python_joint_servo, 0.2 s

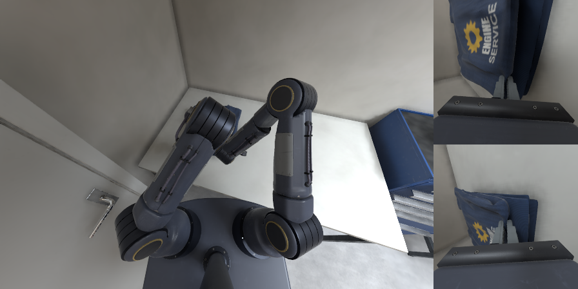R joints -17 57 10 121 -127 52 53, 480 -47 903, 67 -5 -74, -74 8 -67, 6. L joints -51 69 -53 124 -26 -38 -42, 499 114 902, 66 -12 -74, -73 12 -67, 6. Torso joints 588. Base. Head 0 57. Camera 43 0 1589, 54 0 -84, 0 -100 0
right.servo_j([-0.297, 0.991, 0.177, 2.104, -2.216, 0.904, 0.932])
right.gripper.move(0.006)
left.servo_j([-0.891, 1.199, -0.918, 2.169, -0.448, -0.664, -0.729])
left.gripper.move(0.006)
torso.move(0.588)
base.move(0.000, 0.000, 0.000)
head.move(0.000, 0.999)

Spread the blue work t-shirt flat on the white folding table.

right.servo_j([-0.299, 0.994, 0.180, 2.111, -2.215, 0.910, 0.939])
right.gripper.move(0.004)
left.servo_j([-0.892, 1.200, -0.918, 2.177, -0.447, -0.669, -0.731])
left.gripper.move(0.004)
